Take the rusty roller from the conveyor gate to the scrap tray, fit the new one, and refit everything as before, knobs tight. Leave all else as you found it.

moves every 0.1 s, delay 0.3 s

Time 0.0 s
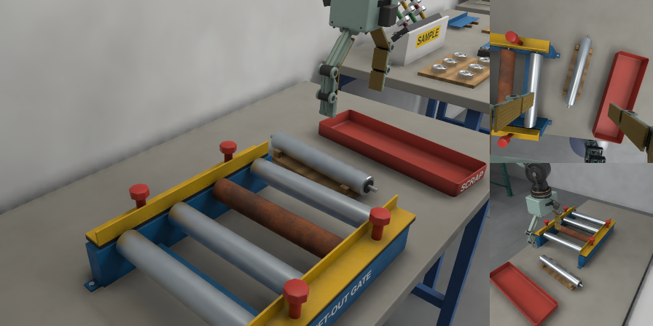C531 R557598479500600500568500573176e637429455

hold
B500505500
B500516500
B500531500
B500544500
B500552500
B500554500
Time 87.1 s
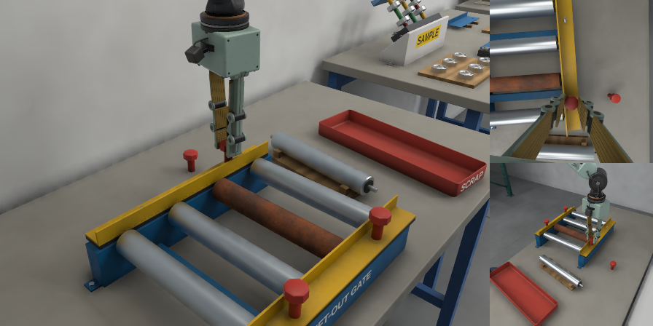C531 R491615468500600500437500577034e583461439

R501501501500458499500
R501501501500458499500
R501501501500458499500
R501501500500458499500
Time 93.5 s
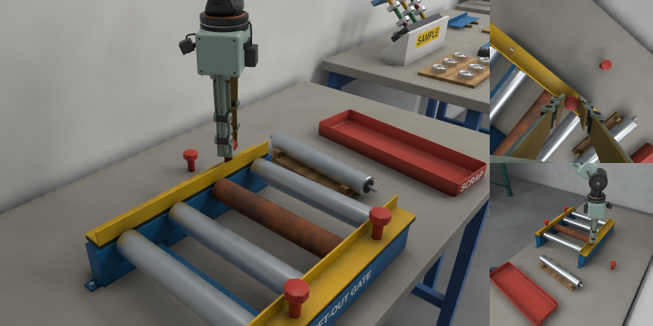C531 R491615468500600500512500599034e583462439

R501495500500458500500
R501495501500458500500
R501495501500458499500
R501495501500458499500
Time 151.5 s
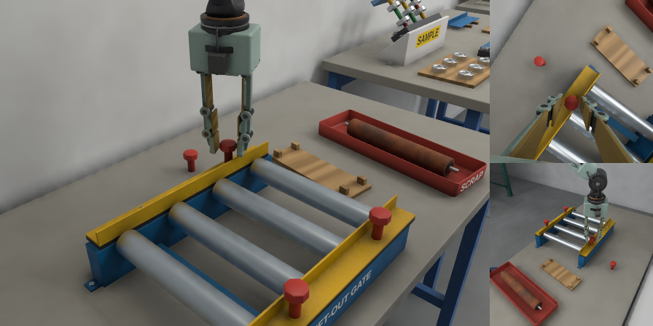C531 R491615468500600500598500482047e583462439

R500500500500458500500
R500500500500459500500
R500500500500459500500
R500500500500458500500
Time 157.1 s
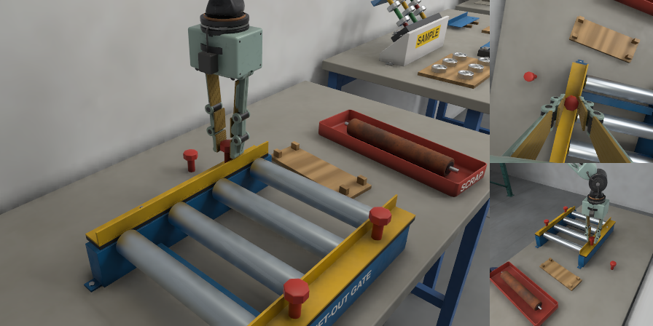C531 R492615468500600500574500433033e583462439

hold
hold
R500499500500500500500
hold
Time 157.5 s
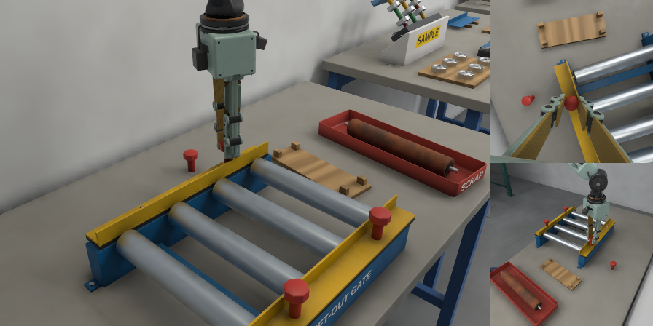C531 R492616468500600500535500406033e583462439

R500499500500494500513
R500499500500478500500
R500499500500464500500
R500500500500458500500
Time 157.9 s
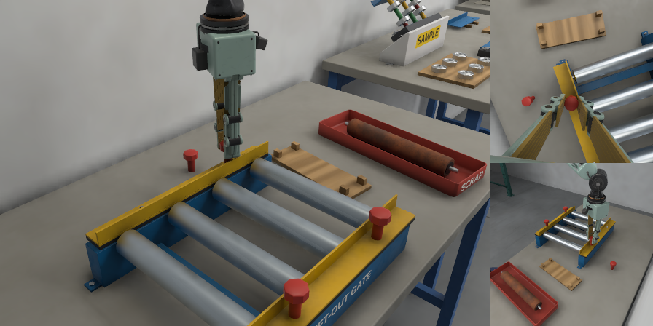C531 R492616468500600500535500406033e583462439

R500501500500458500500
R500500500500458500500
R500500500500458500500
R500500500500458500500
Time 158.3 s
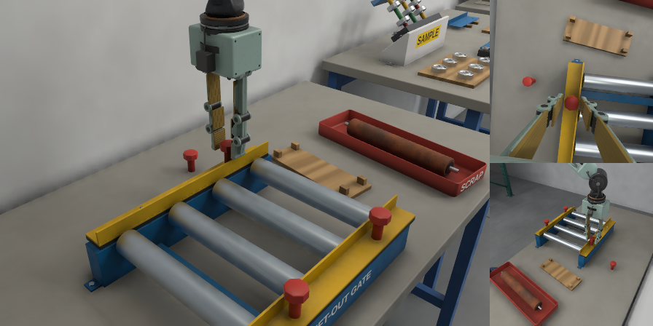C531 R491615468500600500577500436047e583462439

R500500500500459500500
R500501500500458500500
R500500500500458500500
R500500500500458500500
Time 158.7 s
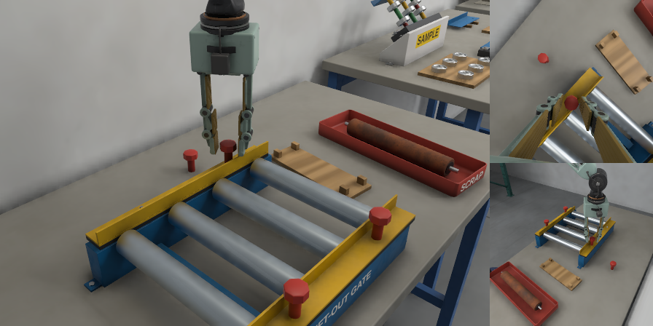C531 R491615468500600500600500493047e583462439

R500500500500458500500
R500500500500459500500
R500500500500459499500
R500500500500458499500
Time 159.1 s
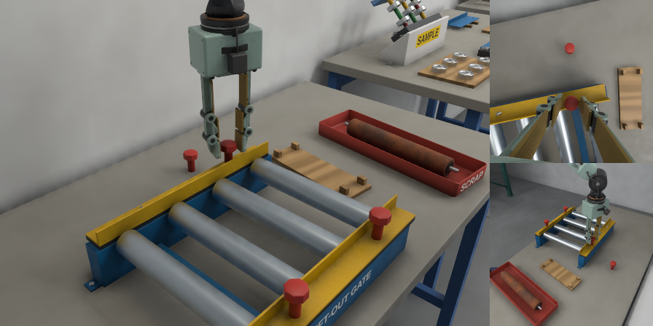C531 R491615468500600500585500552047e583462439

R500500500500458500500
R500500500500458500500
R500500500500459500500
R500500500500458500500
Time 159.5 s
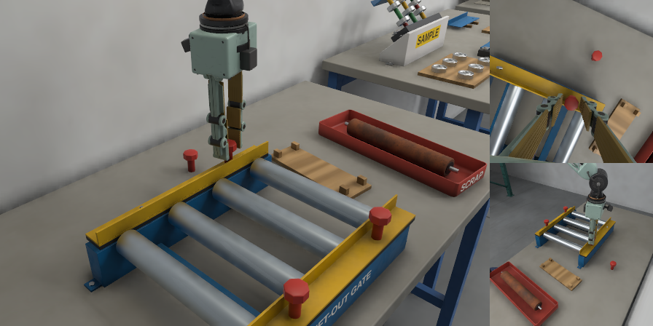C531 R491615468500600500539500592047e583462439

R500500500500458500500
R500500500500458500500
R500500500500459500500
R500500500500459500500
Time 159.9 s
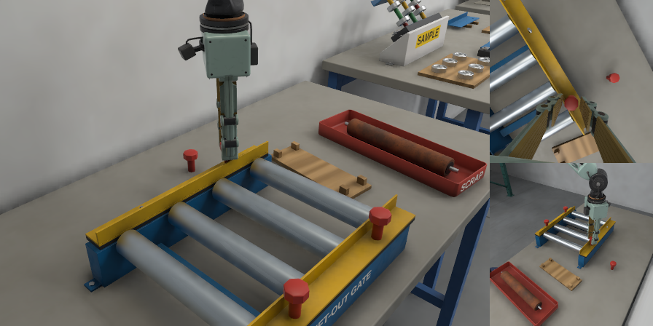C531 R492615468500600500478500598047e583462439

R500500500500458500500
R500500500500458500500
R500500500500458500500
R500499500500458500500
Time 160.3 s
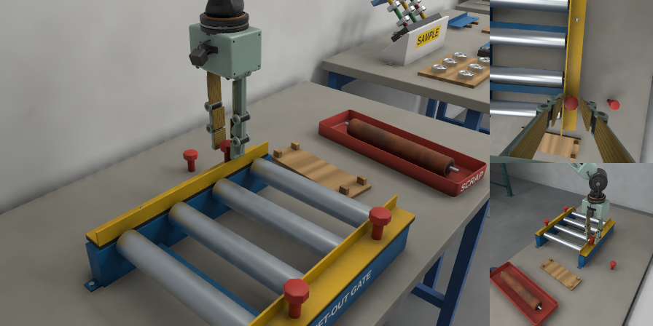C531 R491615468500600500426500567047e583462439

R500501500500459500500
R500500500500459500500
R500500500500458500500
R500500500500458500500
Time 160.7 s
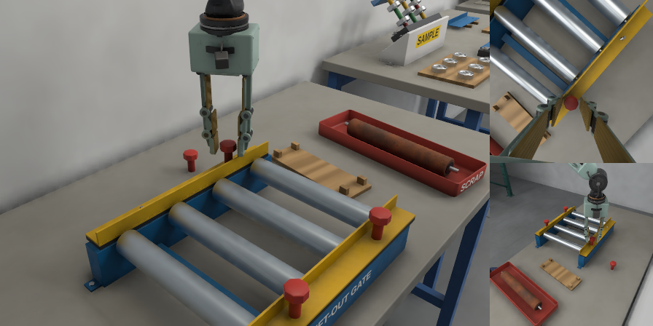C531 R491615468500600500401500511047e583462439

R501500500500466500460
R500500500500482500460
R500500500500503500460
R500500500500524500500
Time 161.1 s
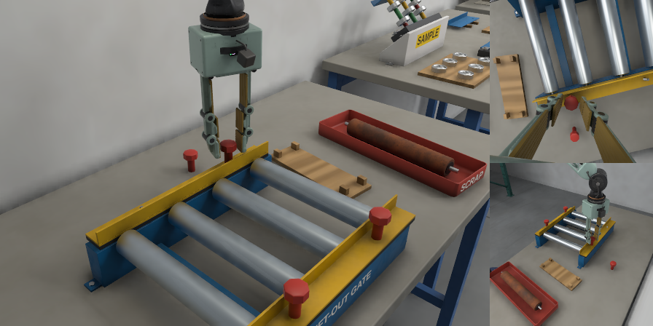C531 R491615468500600500412500452047e583462439

R500500500500537500464
R500500500500542500500
R500500500500542500500
R500500500500542500500
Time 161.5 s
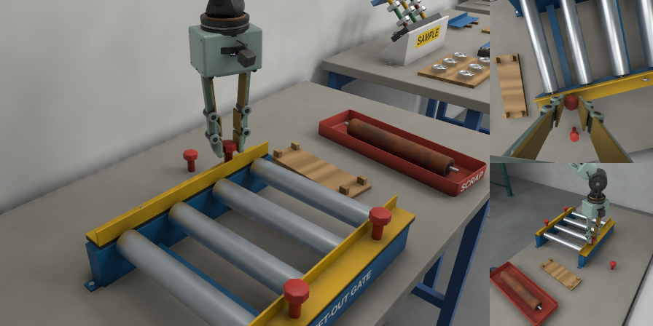C531 R491615468500600500407500464034e583462439

R500500500500542500500
R500500500500542500500
R500500500500542500500
R500500500500542500500
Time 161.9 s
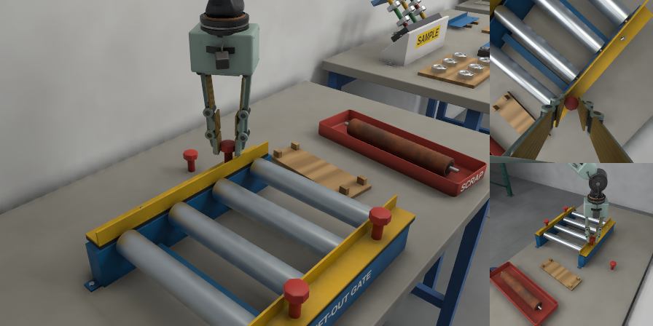C531 R491615468500600500403500525034e583462439

R500500500500542500500
R500500500500541500500
R500500500500541500500
R500500500500542500500
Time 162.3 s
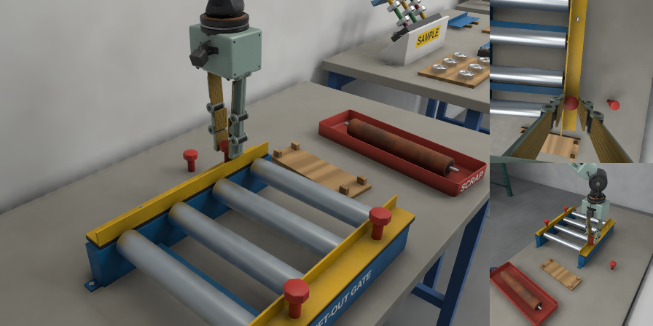C531 R492615468500600500436500577034e583462439

R500500500500542500500
R500500500500542500500
R500499500500542500500
R500499500500542500500
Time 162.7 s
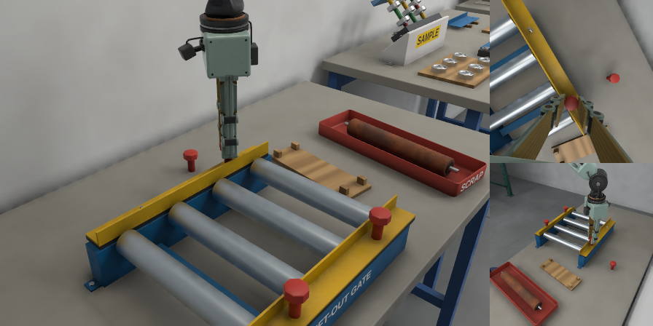C531 R492615468500600500493500600034e583462439

R500499500500541500500
R500499500500541500500
R500499500500542500500
R500499500500542500500
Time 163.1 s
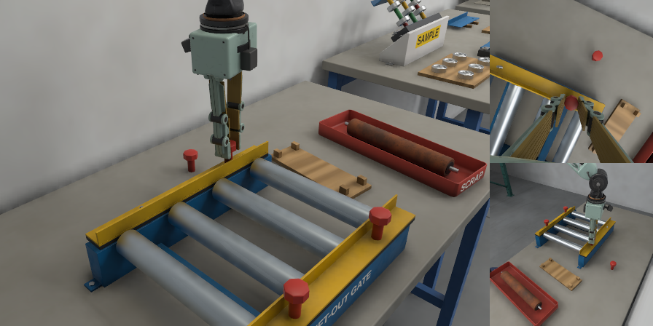C531 R492615468500600500552500585034e583462439

R500499500500542500500
R500499500500542500500
R500499500500542500500
R500499500500542500500
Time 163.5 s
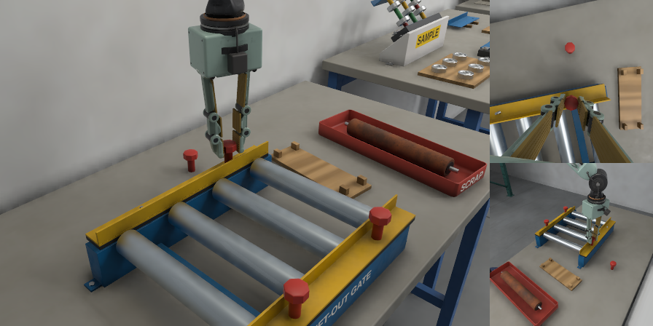C531 R492615468500600500592500539034e583462439

R500499500500542500500
R500499500500541500500
R500499500500541500500
R500499500500542500500
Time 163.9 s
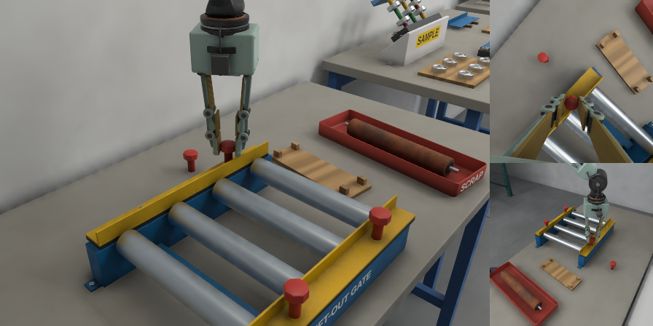C531 R491616468500600500598500478034e583462439

R500499500500542500500
R500499500500542500500
R500499500500542500500
R500499500500542500500
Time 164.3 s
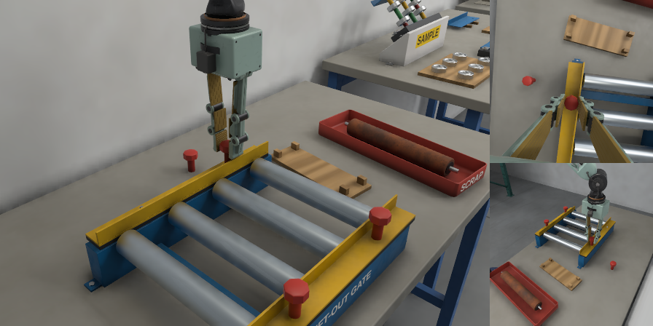C531 R491616468500600500567500426034e583462439

R500499500500541500500
R500499500500531500500
R500499500500515500500
hold
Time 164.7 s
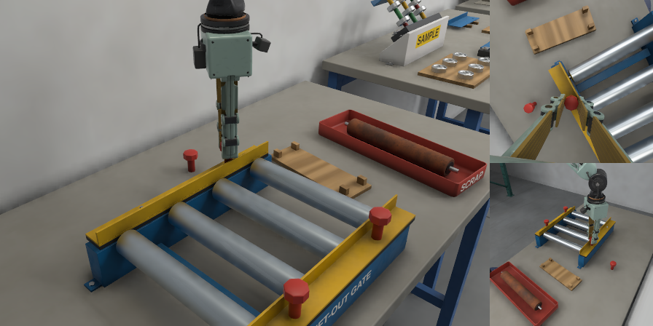C531 R491616468500600500511500401034e583462439

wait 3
R500498500
hold
hold
R500498500500483500513
R500498500500465500500
R500498500500458500500
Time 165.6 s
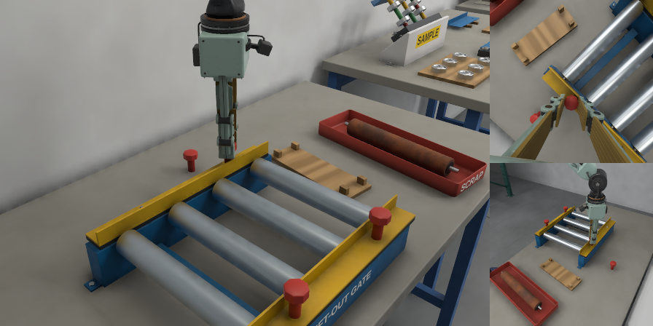C531 R491616468500600500491500400034e583462439

R500498500500458500500
R500500500500458499500
R500501500500458499500
R500501500500458500500
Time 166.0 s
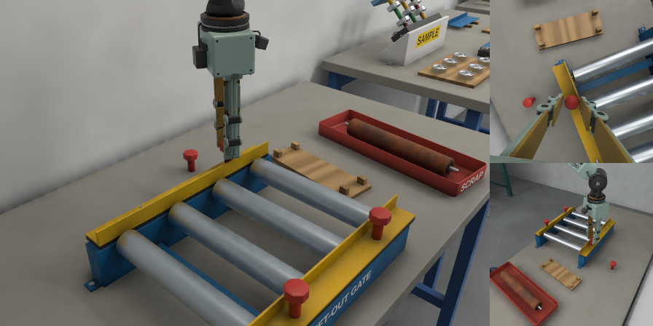C531 R491615468500600500537500407047e583462439

R501500500500458500500
R500500500500458500500
R500500500500459500500
R500500500500459500500
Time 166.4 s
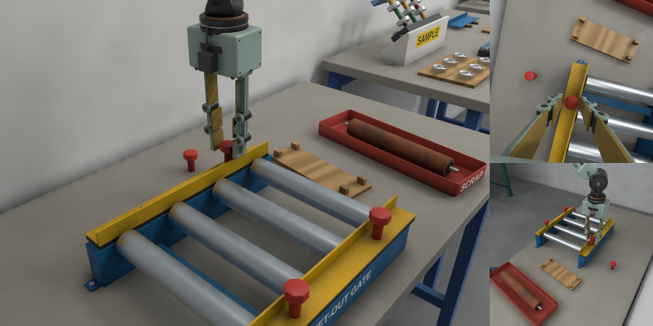C531 R491615468500600500585500447047e583462439

R500500500500458500500
R500500500500458500500
R500500500500459500500
R500500500500459500500
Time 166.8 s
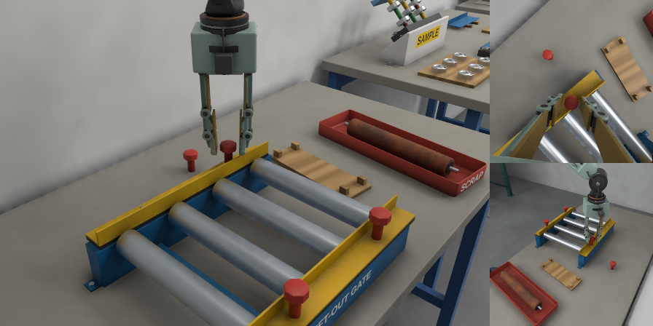C531 R491615468500600500600500506047e583462439

R500500500500458500500
R500500500500458500500
R500500500500458500500
R500500500500458500500
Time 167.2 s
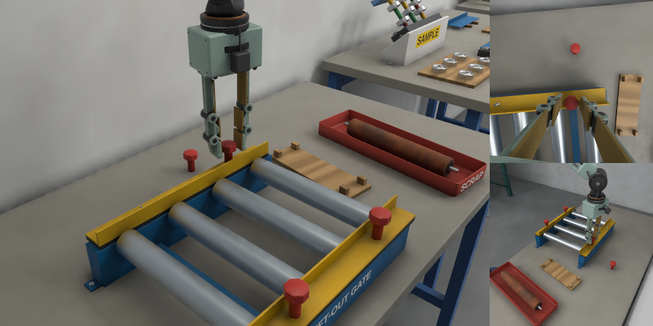C531 R491615468500600500578500562047e583462439

R500500500500459500500
R500500500500459500500
R500500500500458499500
R500500500500458499500
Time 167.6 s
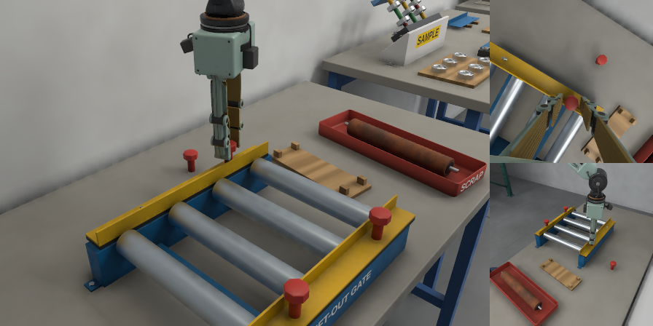C531 R491615468500600500527500596047e583462439

R500500500500458500500
R500500500500458500500
R500500500500458500500
R500500500500459500500
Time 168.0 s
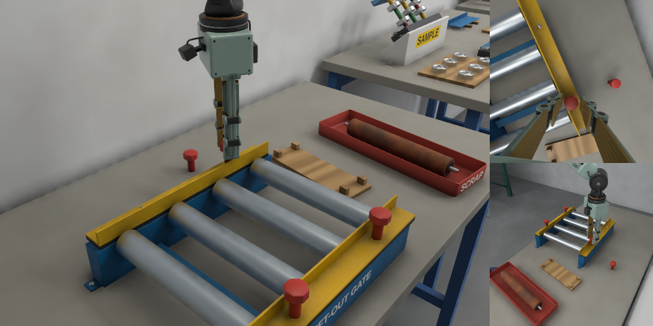C531 R491615468501600500466500594047e583462439

R500500500500459500500
R500500500500458500500
R500500500500458500500
R500500500500458500500
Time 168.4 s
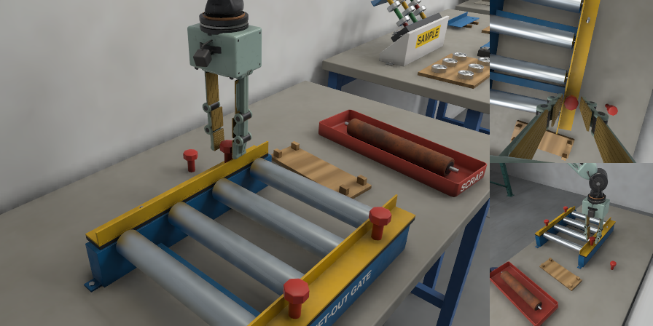C531 R491615468500600500418500557047e583462439

R500500500500458500500
R500500500500459500500
R500500500499459500500
R500500500499463500460
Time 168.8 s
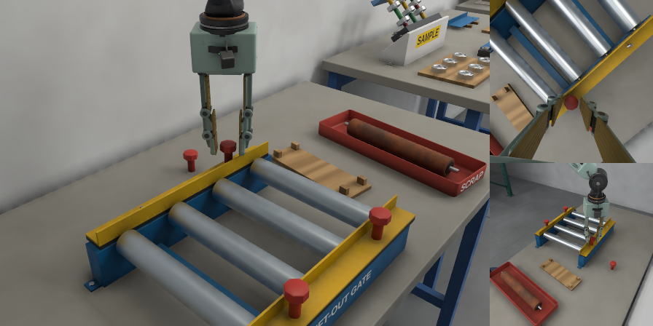C531 R491615468500600500400500498047e583462439

R500500500500478500460
R500500500500498500460
R500500500500520500460
R500501500500535500490
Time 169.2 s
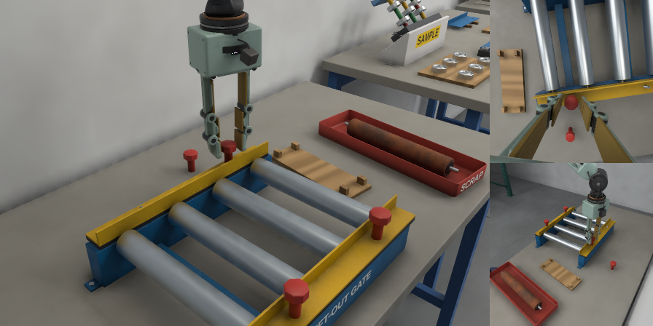C531 R491615468500600500416500445047e583462439

R500500500500542500490
R500500500500543500490
R500500500500542500490
R500500500500542500500
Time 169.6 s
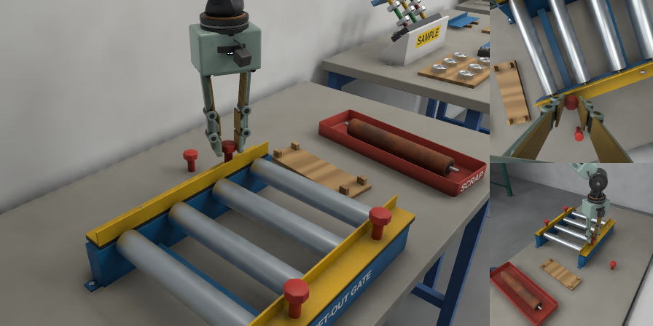C531 R492615468500600500403500475034e583462439

R500500500500542500500
R500500500500542500500
R500500500500542500500
R500500500500542500500
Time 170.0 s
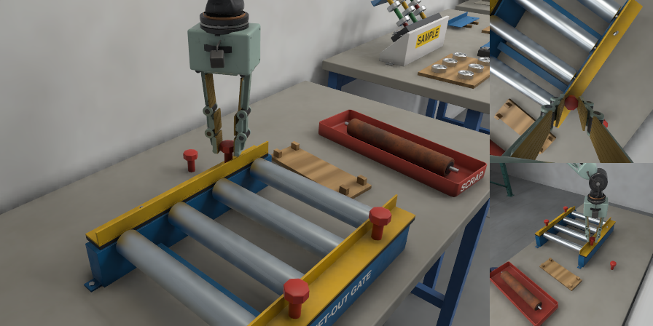C531 R491615468500600500407500537034e583462439

R500500500500542500500
R500500500500541500500
R500500500500542500500
R500500500500542500500
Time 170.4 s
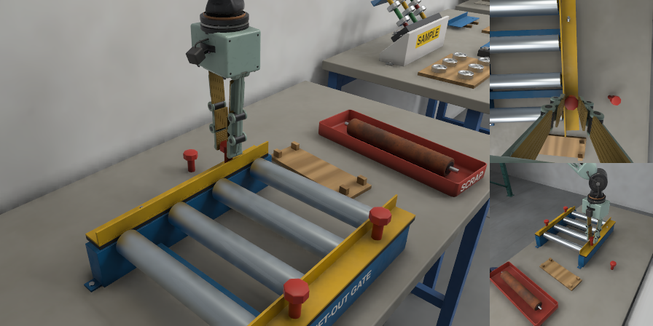C531 R491615468500600500446500584034e583462439

R500500500500541500500
R500500500500542500500
R500500500500542499500
R500500500500542499500
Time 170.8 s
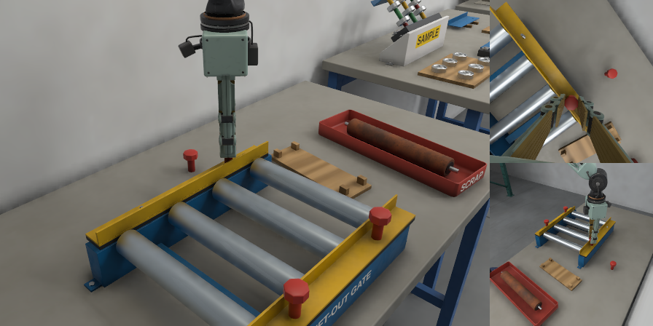C531 R491615468500600500505500600034e583462439

R500500500500541500500
R500500500501542500500
R500500500501542500500
R500500500500542500500
